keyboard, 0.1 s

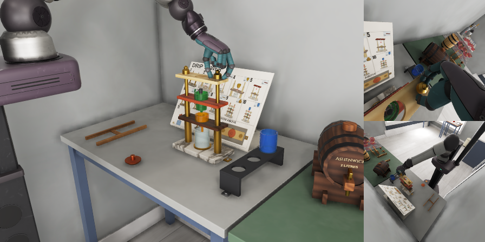R 106 228 1012, -1 100 0, 94 1 -33, 31, tips 15 24 124, 24 70 125, 6 70 125, -10 41 65, -22 39 59. Base. Camera 526, -1 36 93, 100 4 0

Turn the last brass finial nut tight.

> w1 q6 x1
